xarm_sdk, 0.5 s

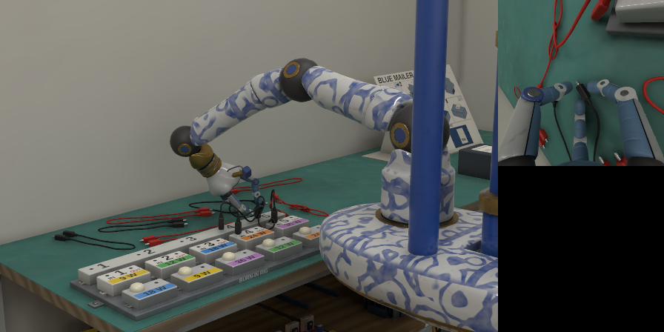R 594 -52 18, -20 -63 -75, 25 70 -67, 27, tips 0 -23 146, 19 8 145, -19 9 146. Base. Camera -800 1243 599, 71 -66 -24, -68 -73 -2
arm.set_servo_cartesian([593.6, -51.8, 17.9, -138.3, 0.8, 161.2])
arm.set_gripper_position(163)
arm.move_thumb(0.0, -23.2, 146.3)
arm.move_index(18.6, 8.4, 145.3)
arm.move_middle(-19.3, 8.8, 145.5)
base.move(0.0, 0.0, 0.0)

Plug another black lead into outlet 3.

arm.set_servo_cartesian([593.2, -52.4, 11.6, -138.2, 0.7, 161.2])
arm.set_gripper_position(96)
arm.move_thumb(0.0, -15.5, 146.3)
arm.move_index(13.2, 7.7, 146.1)
arm.move_middle(-14.0, 7.6, 146.2)
base.move(0.0, 0.1, 0.0)
